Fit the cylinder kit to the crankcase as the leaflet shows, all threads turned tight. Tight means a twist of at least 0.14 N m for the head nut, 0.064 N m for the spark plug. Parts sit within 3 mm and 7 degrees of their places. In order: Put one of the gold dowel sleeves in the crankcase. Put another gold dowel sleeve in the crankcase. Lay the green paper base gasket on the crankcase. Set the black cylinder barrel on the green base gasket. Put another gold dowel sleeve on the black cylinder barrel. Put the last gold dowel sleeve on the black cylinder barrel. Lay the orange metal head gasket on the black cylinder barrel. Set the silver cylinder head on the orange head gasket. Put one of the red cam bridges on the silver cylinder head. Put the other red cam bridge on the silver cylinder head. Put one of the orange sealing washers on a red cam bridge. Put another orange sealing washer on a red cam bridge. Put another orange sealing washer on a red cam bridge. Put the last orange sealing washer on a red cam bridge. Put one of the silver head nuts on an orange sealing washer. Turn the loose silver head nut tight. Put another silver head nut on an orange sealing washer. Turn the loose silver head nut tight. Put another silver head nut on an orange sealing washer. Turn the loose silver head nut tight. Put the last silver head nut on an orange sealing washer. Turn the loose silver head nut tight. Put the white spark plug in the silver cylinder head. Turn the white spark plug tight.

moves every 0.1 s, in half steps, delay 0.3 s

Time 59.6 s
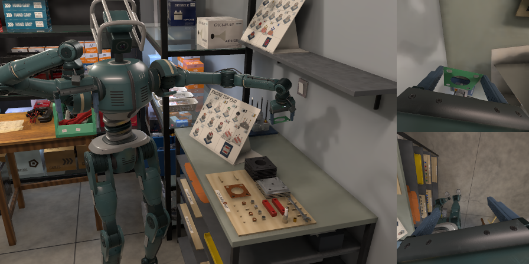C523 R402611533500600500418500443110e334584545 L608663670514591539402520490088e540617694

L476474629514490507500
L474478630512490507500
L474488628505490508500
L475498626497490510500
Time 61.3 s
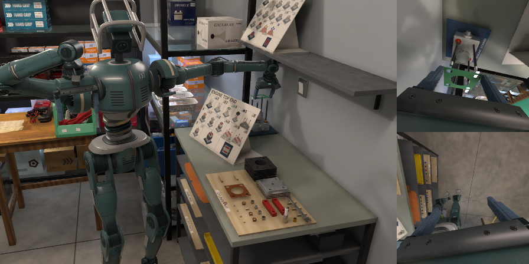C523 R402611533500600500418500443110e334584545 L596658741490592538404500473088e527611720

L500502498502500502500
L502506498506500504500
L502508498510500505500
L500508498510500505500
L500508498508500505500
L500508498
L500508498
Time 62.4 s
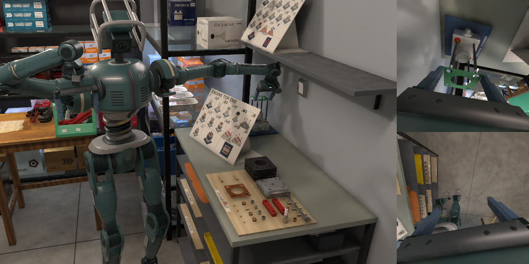C523 R402611533500600500418500443110e334584545 L596661740486588544404498473088e529612717

L500508500
L500508500
hold
hold
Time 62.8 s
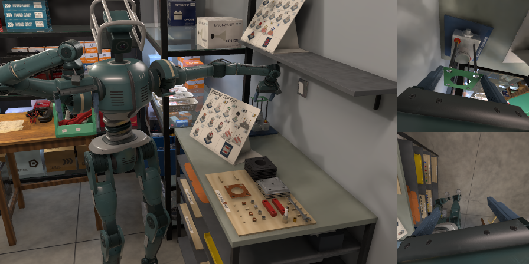C523 R402611533500600500418500443110e334584545 L596663740486588544404498473088e529612717

hold
L500518500
L500536500
L502546500
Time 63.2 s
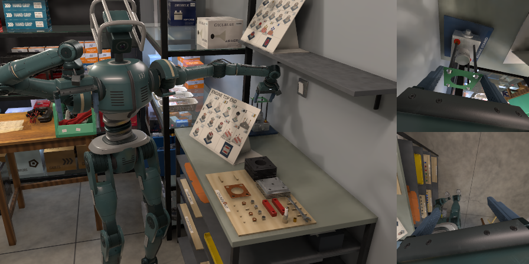C523 R402611533500600500418500443110e334584545 L596663740486589544404498473088e529612717

L502546500
L502542500500500498500
L500536500
L500526500
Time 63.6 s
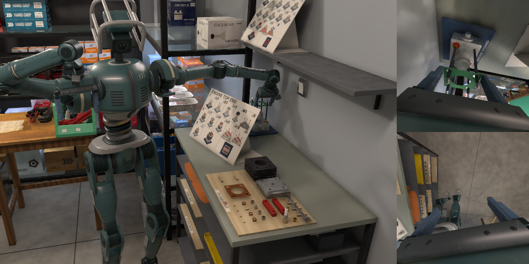C523 R402611533500600500418500443110e334584545 L596672741485588544404498473088e530613715

L500518498
L500516500
L500514500
L500508500
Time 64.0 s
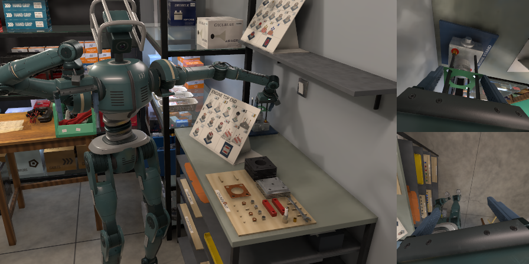C523 R402611533500600500418500443110e334584545 L596678741486589544404498473088e531614714

hold
L500500500
hold
hold
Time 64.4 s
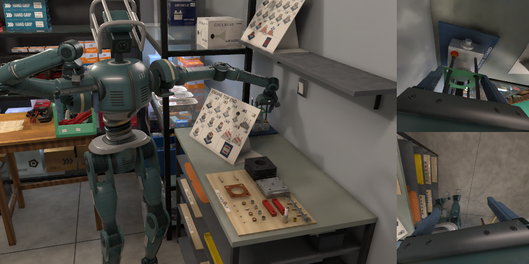C523 R402611533500600500418500443110e334584545 L596680741486589544404498473088e531615714

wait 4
L500506498
L498510498
L498512500
L500512500
L500512500
L500514500
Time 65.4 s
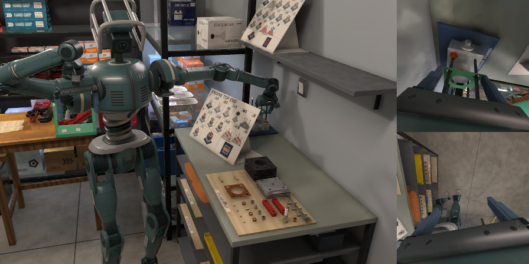C523 R402611533500600500418500443110e334584545 L596682740486589544404498473088e531615714

L500522500502498500500
L500530500
L502528500500500500500
L500520500
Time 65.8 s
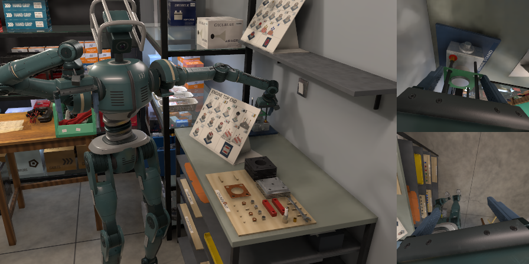C523 R402611533500600500418500443110e334584545 L596686740486588545404498473088e532617712

L500512498
L500504500
hold
hold
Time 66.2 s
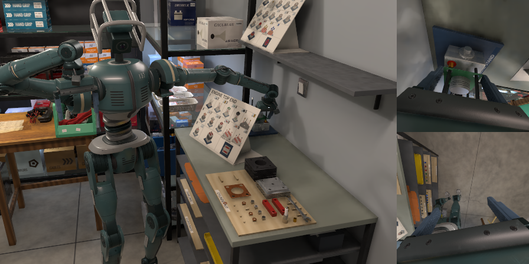C523 R402611533500600500418500443110e334584545 L596691740486588545404498473088e533619710

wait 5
L500502500
L500504500
L498504502
L500504502
hold
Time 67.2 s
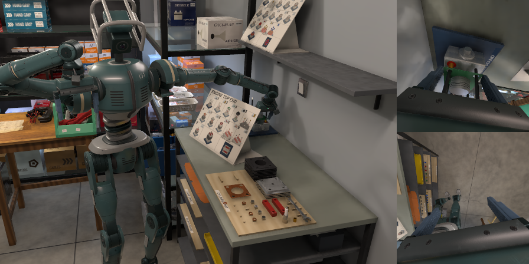C523 R402611533500600500418500443110e334584545 L596691740486588545404498473088e533619710

L498502500
L498502498
L498502498
L500502498
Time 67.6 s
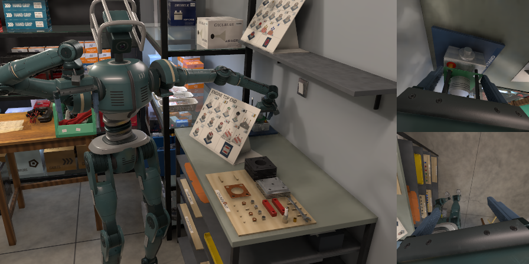C523 R402611533500600500418500443110e334584545 L596691741486588545404498473088e533619710

L500502498
L502502498
hold
L502500502
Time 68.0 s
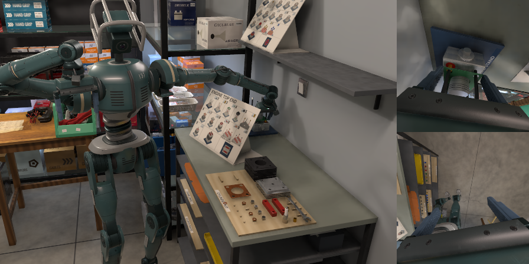C523 R402611533500600500418500443110e334584545 L595692740486588545404498473088e533619710

L502502502
hold
L498502500
L498502500
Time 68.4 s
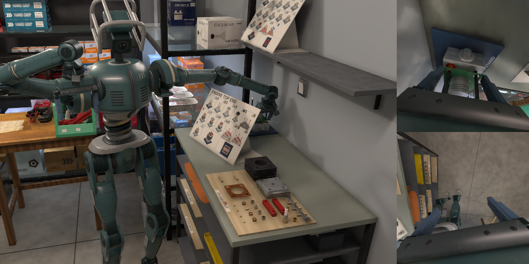C523 R402611533500600500418500443110e334584545 L596692740486588545404498473088e533620709

L500504500
L500508500
L500510500
L500508500
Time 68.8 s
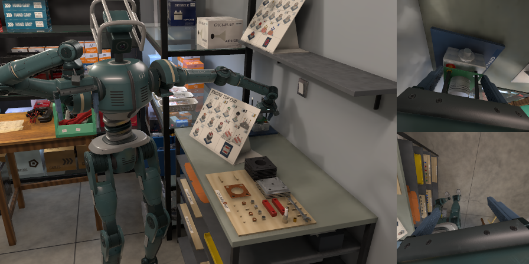C523 R402611533500600500418500443110e334584545 L596693740486588545404498473088e533620709

hold
hold
hold
hold
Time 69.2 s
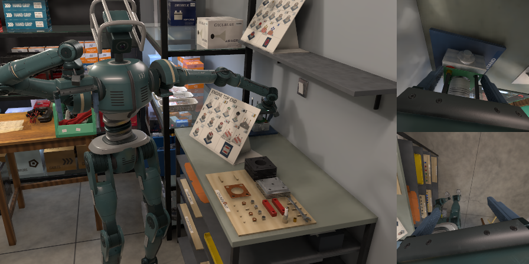C523 R402611533500600500418500443110e334584545 L596694740486588545404498473088e534621708

hold
L500500500500500500509
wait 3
L500488500
L500466500
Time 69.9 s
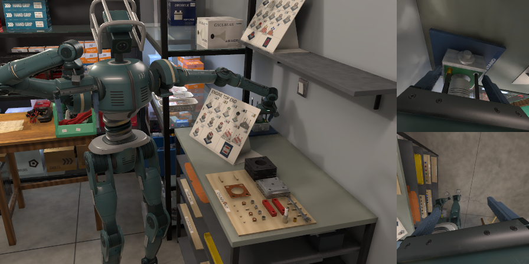C523 R402611533500600500418500443110e334584545 L596694740486588545404498473097e534621708

L498444500
L498430500
L498422500
L500422500
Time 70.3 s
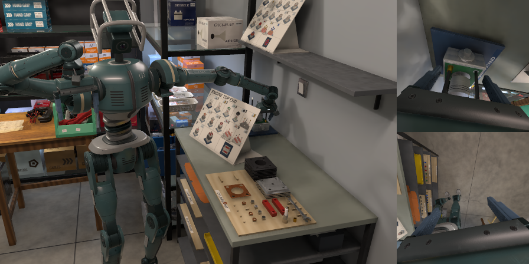C523 R402611533500600500418500443110e334584545 L596689740486588545404498473097e532617712

L500422502500500502500
L498420502
L498424506504500502500
L495434516514502503500
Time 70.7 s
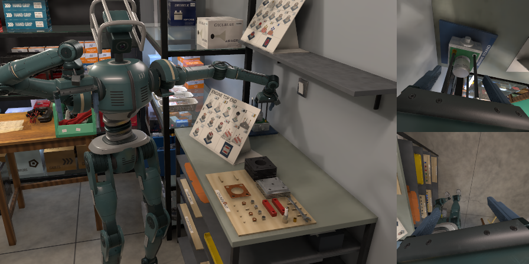C523 R402611533500600500418500443110e334584545 L596673740486588545404499473097e529613716

L492446527528502506500
L489456539539500509500
L489468539539500509500
L492478529532500506500
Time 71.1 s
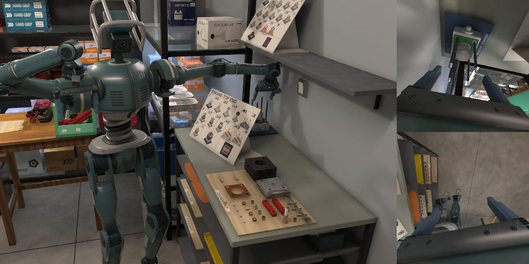C523 R402611533500600500418500443110e334584545 L595657743485585551404499473097e529611717

L495488520520500505500
L497496508510500503500
L500500502
hold
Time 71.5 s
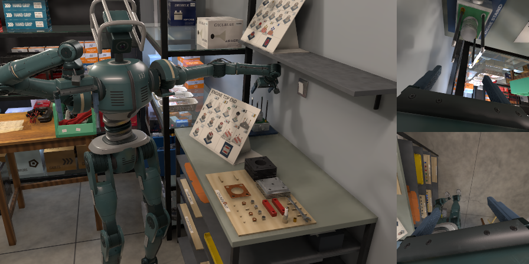C523 R402611533500600500418500443110e334584545 L593650750481569570404501473097e529612716

hold
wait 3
B504499500
B515495500
B529489499
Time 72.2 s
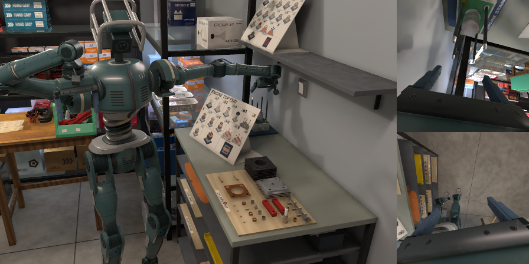C523 R402611533500600500418500443110e334584545 L593650750480567572404501473097e529612716

B542485499
B550483499
B552482499
B546483499
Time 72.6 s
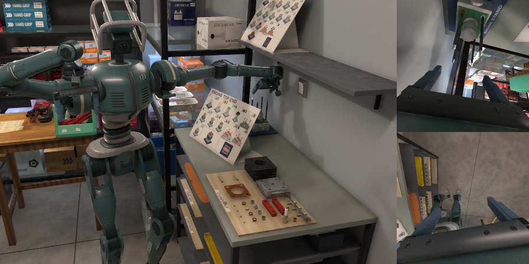C523 R405611522500600500418500443110e337584534 L596650739480567572404501473097e532612705

B536487500
B521493500
hold
hold
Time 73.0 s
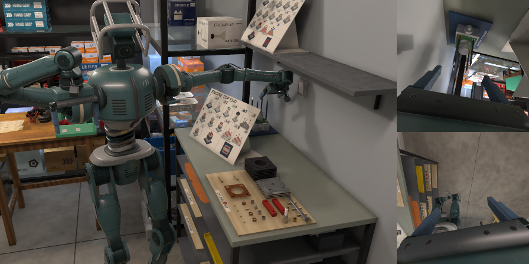C523 R411612501500600501418500443110e342584514 L602650717480566572404501473097e538612684

hold
hold
hold
hold
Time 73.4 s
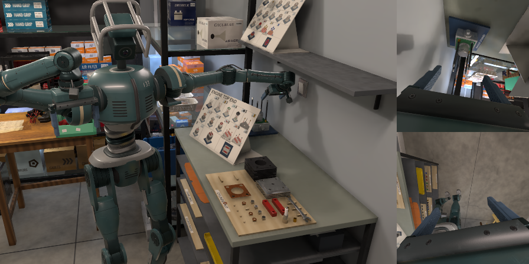C523 R411611500500600500418500443110e343584512 L602650717480567572404501473097e539612683

hold
hold
hold
L495504490490494493500
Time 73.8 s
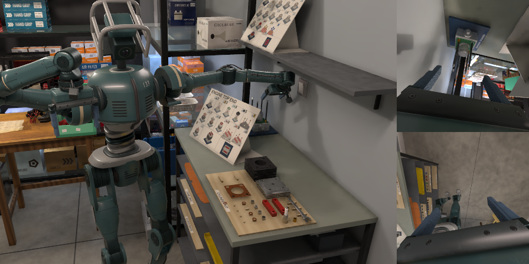C523 R411611500500600500418500443110e343584512 L603650717480567572404501473097e539612683

L490508477481488485500
L485510465470480474500
L481514456462474467500
L481516453456470465500
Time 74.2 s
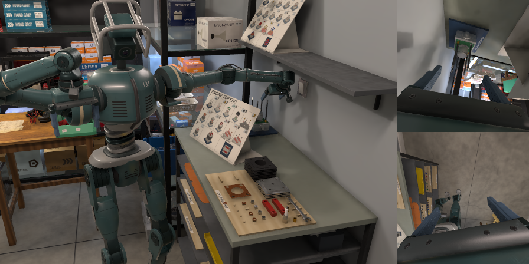C523 R411611500500600500418500443110e343584512 L602651714481572566405504469097e537611685

L486514451455470463500
L490512451455470463500
L492512451453470462500e440510552
L495512454453470462500
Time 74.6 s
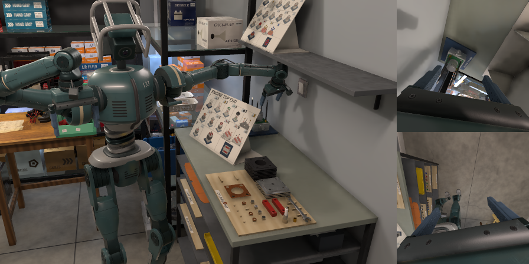C523 R411611500500600500418500443110e343584512 L598654706491590543414514451097e531607692

L497510456455470463500
L501508458455470463500
L505508460455470463500
Re498500500 L507506464455470463500e436546531
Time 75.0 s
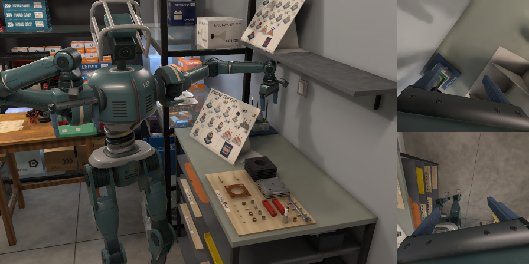C523 R411611500500600500418500443110e343584512 L597657694516598507435516426097e515609705

L509506465456474465500e438556524
L513514457470496474500e467546510
L520522449487522485500
L536532448502544494500
